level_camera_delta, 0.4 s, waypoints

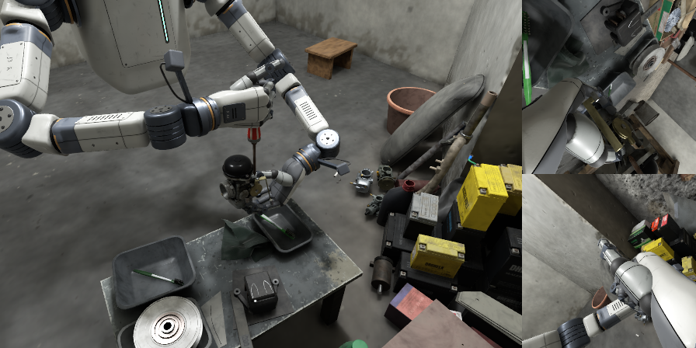R -5 285 625, 28 6 96, 96 -1 -28, 0, tips 66 94 80, 22 43 71, 5 42 72, -11 38 70, -29 45 74. L -31 513 549, -89 -25 -37, 15 -95 28, 51, tips 12 -12 124, 23 -69 125, 5 -86 126, -17 -84 122, -26 -74 109. Camera 916, -1 64 77, 100 2 0

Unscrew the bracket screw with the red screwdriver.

R532497487501554499500t498501500i500501496m500502497r500501497l500500499 L502499497500474501485t503472495i497514496m500515497r508508499l491501500
